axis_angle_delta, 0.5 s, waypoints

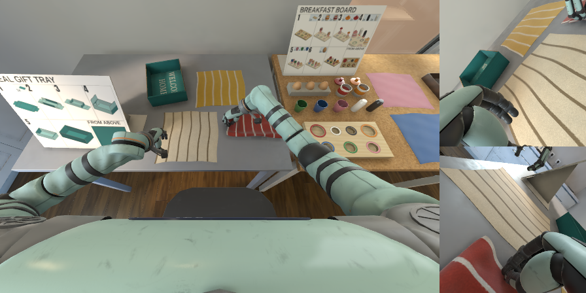R 492 -50 812, 0 2 -100, 2 100 2, 0, tips 11 42 100, 17 45 104, 3 46 103. L 356 225 881, 0 0 -100, -100 0 0, 42, tips 13 -13 104, 18 -67 105, 3 -67 105. Base. Head 0 60. Camera 94 1 1403, 43 0 -90, 0 -100 0

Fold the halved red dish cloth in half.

right position: 0.1 -0.1 1.5; gripper: 2.0; thumb: 0.2 -2.1 0.3; index: 0.1 1.2 0.2; middle: 0.0 1.1 0.2
left position: 0.1 0.0 0.0; rotation: 0.08 0.03 -1.00 0.3; thumb: 0.0 0.0 0.0; index: 0.0 0.0 0.0; middle: 0.0 0.0 0.0
base: 0.0 0.0 0.0
